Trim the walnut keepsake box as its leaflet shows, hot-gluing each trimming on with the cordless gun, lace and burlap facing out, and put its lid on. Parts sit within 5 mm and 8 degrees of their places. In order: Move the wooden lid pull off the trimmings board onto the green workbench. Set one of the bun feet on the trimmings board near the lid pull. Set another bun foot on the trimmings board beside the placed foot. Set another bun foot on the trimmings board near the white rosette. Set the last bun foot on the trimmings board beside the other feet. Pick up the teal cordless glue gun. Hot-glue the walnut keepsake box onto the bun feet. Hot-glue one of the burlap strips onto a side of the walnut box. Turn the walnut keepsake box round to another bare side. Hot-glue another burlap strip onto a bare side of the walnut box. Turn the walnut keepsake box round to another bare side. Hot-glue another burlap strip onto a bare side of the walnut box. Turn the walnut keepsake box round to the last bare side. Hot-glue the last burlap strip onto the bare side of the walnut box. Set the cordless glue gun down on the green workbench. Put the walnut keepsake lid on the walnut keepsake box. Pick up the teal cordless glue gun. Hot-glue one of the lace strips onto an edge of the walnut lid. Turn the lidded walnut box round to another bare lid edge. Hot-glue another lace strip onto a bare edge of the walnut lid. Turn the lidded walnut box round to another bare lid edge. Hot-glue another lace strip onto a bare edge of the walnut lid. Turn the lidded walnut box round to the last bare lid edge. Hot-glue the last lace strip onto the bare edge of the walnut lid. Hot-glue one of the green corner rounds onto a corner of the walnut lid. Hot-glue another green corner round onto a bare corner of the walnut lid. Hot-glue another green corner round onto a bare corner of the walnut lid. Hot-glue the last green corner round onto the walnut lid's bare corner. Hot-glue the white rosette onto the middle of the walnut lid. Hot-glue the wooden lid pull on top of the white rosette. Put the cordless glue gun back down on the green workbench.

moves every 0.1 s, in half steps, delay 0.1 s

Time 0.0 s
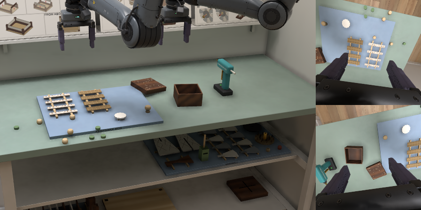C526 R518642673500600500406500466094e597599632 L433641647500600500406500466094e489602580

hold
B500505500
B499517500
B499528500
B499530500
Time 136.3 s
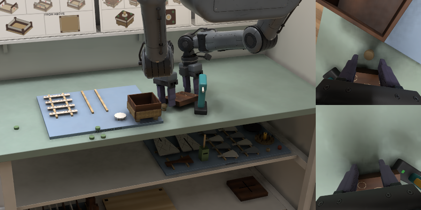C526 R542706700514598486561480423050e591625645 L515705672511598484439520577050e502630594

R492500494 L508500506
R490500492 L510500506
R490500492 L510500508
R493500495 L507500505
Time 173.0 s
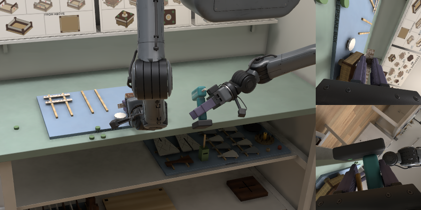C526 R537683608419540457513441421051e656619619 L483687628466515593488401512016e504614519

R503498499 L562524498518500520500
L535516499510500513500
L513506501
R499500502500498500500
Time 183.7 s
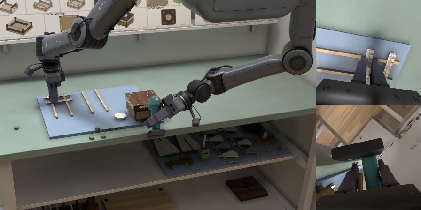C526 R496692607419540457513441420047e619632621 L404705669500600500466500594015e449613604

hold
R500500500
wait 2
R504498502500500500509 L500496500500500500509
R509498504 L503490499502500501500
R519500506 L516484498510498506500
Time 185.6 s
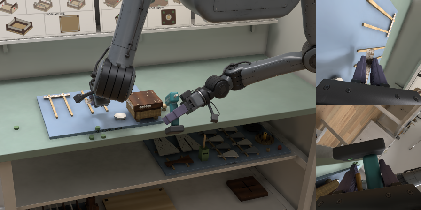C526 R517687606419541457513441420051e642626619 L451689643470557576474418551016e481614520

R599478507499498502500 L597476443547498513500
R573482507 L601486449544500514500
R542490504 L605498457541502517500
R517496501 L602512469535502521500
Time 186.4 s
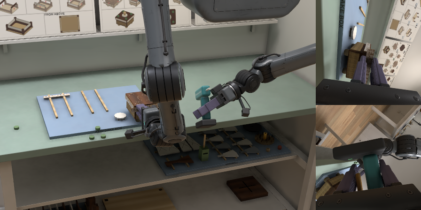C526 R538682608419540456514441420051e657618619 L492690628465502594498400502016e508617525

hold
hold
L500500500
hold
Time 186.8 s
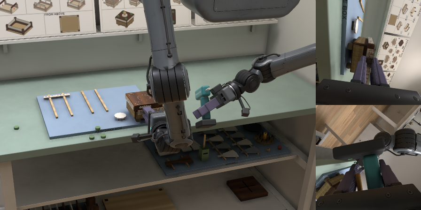C526 R538682608419540456514441420051e657618619 L495691628466500594500400500016e509618526

L498500504500500500490
L496500509
L495500517
L495500528500498500500
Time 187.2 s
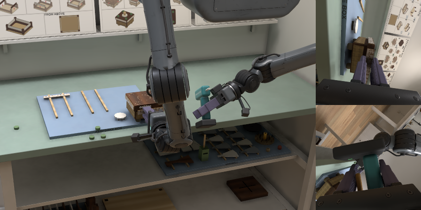C526 R538682608419540456514441420051e657618619 L494691629466500594500400500016e509619527

L493498532
L493498527
L493500517
L495500511
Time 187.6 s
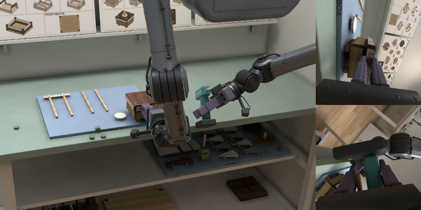C526 R538682608419540456514441420051e657618619 L493691635465500594500400500015e508621530

L497500507
hold
L499500502
L499500502
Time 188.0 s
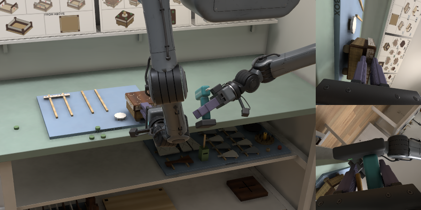C526 R538682608419540456514441420051e657618619 L492691636465500594500400500015e508621530

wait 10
L501500498
L502500496
L502500494
L502500494
L502500494
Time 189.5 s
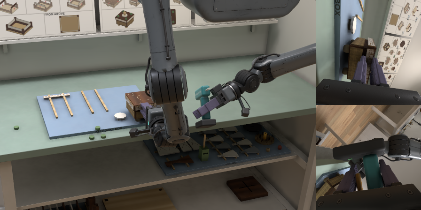C526 R538682608419540456514441420051e657618619 L493691636465500594500400500015e508621530

hold
hold
hold
L496500500502508501500
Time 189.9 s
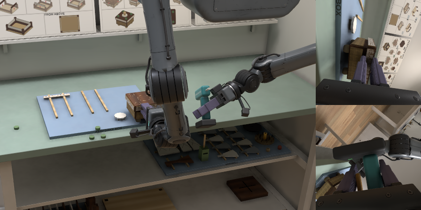C526 R538682608419540456514441420051e657618619 L493691635465500594500400500015e508620530

L490500502502518501500
L481500503500532500500
L476500505500544500500
L474500506500552500500
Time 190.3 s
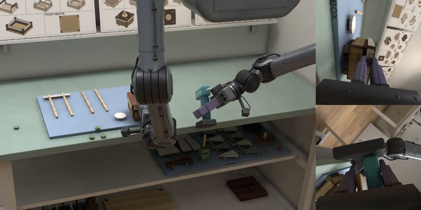C526 R538682608419540456514441420051e657618619 L490691636487499599500400500015e492620527

L472500510500556500500
L475500513500556500500
L476500516499556502500
L480500518499556502500
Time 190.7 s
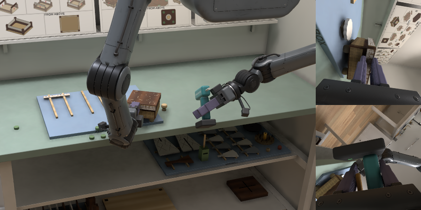C526 R538682608419540456514441420051e657618619 L484691638528500596500400500015e464618533

L479500519500556500500
L480500522500556500500
L481500525500556500500
L485500526500556500500
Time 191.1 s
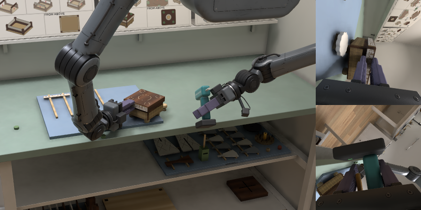C526 R538682608419540456514441420051e657618619 L480691642565499576500400499015e444615553

L488500528499554502500
L491500527499552502500
L494500526500550500500
L495500522500538500500
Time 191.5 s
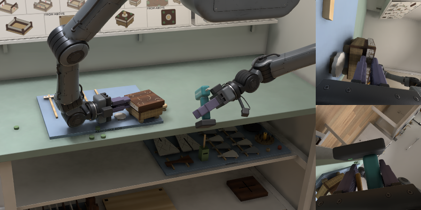C526 R538682608419540456514441420051e657618619 L478691647589499545499400500015e438612582

L498500516501524503510
L500500506502512501500
L501500503500504500500
hold
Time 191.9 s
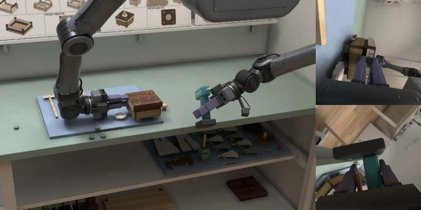C526 R538682608419540456514441420051e657618619 L477691649594500535500400500020e440611591

hold
hold
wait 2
R483502499500500500507 L493500497
R462506497 L483500495
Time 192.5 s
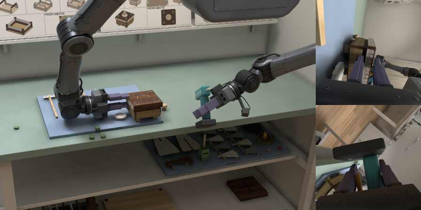C526 R537682608419540456514441420051e655619619 L477691649594500535500400500025e440611591

R431512493 L468500498502492501500
R407516489 L461500505502482501503
R391518487 L457500519503468503500
R386520487 L458502539503454508500
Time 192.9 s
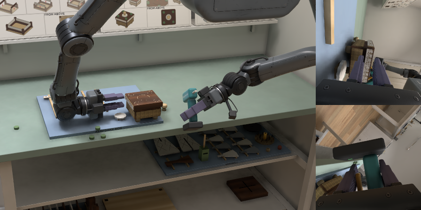C526 R521686606419539456514441420051e639627619 L470691650590500544501400499025e439612586

R386520487 L461504547499444513500
R390520489 L462506549495442517500
R407516489 L460506548490442524500
R427512493 L462506549487442527500
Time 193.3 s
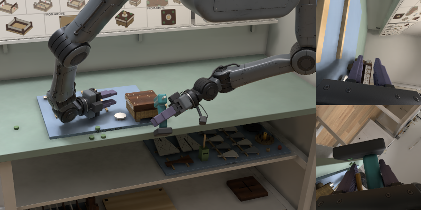C526 R496690603419539456515441420051e617632619 L462692660565510575512401503028e440614565

R458508498 L464508544482444527500e534512419
R485502500 L464508539480446526500
R500500500 L465508537480446528500
L462508534478446528500
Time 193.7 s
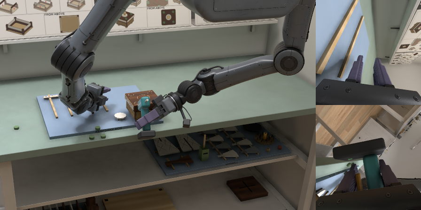C526 R488692602419540456514441420051e611633619 L454694669526531591527407524028e447616551

R500498500 L459506531475446524500
L455506529473446523500
L452506528472446521500
L444504526470448516500
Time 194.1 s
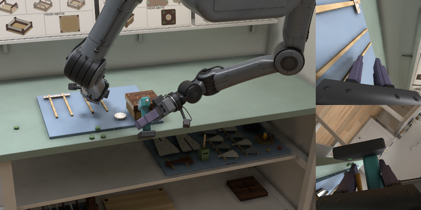C526 R488692602419540456514441420051e611633619 L444695676482550585528420553028e457622553

L434504524466450508500
L426504521462450497500
L424504516460456486500
L420504514459464474500
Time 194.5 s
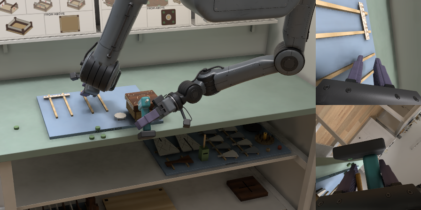C526 R488692602419540456514441420051e611633619 L429697680454568557505438578028e462627568

L418504509458472465500e506500594
L422502504459478459500e509494608
L431502499460486455500e496476624
L437500500464492452500
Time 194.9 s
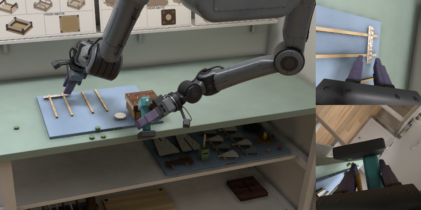C526 R488692602419540456514441420051e611633619 L411698681468592523475468591028e462624591

L450498501470494457500
L461496499477496467500
L478500495483498478500
L488500497492500488500
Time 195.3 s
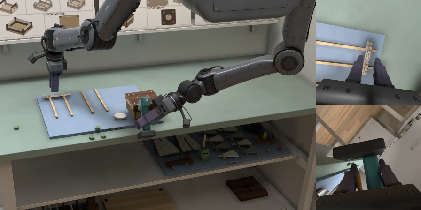C526 R488692602419540456514441420051e611633619 L401697682496600503466496594028e452609613

hold
L499500497498500499500
hold
hold
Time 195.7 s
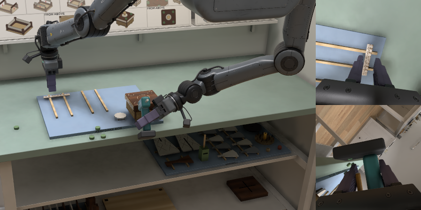C526 R488692602419540456514441420051e611633619 L400697681500600500466500594028e450606616

hold
L498502499
hold
L498500499
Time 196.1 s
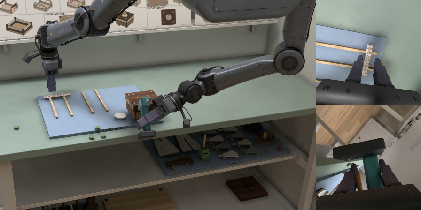C526 R488692602419540456514441420051e611633619 L400697681500600500466500594028e450606616

hold
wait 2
L500498500
R500498500e505506504 Le509516495
Re509516504 Le510530491
